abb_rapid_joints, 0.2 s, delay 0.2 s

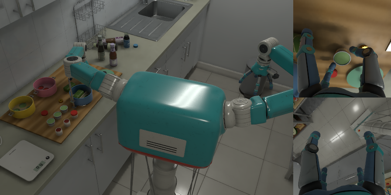R joints 81 88 -56 120 111 -100 -37, 361 -344 299, 0 -1 -100, 0 100 -1, 126, tips 0 -73 123, 72 0 123, 0 72 123, -72 0 123. L joints 43 73 -49 50 -92 78 27, 442 664 40, 0 1 -100, 72 69 1, 52, tips 0 33 124, 87 0 116, 0 -33 124, -86 0 116. Torso joints 522. Base. Camera -867 -150 1167, 72 21 -66, 30 -95 2
T_ROB_R: MoveAbsJ [80.9,88.0,-56.3,119.6,110.8,-99.6,-37.0], vmax, fine, tool0;
T_ROB_R: g_MoveTo 126.1;
T_ROB_R: Set_thumb [0.0,-72.6,123.2];
T_ROB_R: Set_index [72.4,0.0,123.3];
T_ROB_R: Set_middle [0.0,72.4,123.3];
T_ROB_R: Set_ring [-72.4,0.0,123.3];
T_ROB_L: MoveAbsJ [42.7,73.3,-48.8,50.3,-91.7,78.0,27.3], vmax, fine, tool0;
T_ROB_L: g_MoveTo 52.1;
T_ROB_L: Set_thumb [0.0,32.7,123.6];
T_ROB_L: Set_index [86.7,0.0,116.0];
T_ROB_L: Set_middle [0.0,-32.8,123.6];
T_ROB_L: Set_ring [-85.8,0.0,116.5];
Set_torso [521.8];
Set_base [0.0,0.0,0.0];

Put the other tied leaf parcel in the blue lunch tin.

T_ROB_R: MoveAbsJ [80.9,88.1,-56.3,119.7,110.8,-99.6,-37.0], vmax, fine, tool0;
T_ROB_L: MoveAbsJ [44.4,77.3,-48.1,54.0,-90.7,81.7,23.6], vmax, fine, tool0;
T_ROB_L: g_MoveTo 50.5;
T_ROB_L: Set_thumb [0.0,31.8,123.6];
T_ROB_L: Set_index [96.1,0.0,108.1];
T_ROB_L: Set_middle [0.0,-32.0,123.6];
T_ROB_L: Set_ring [-95.8,0.0,109.5];
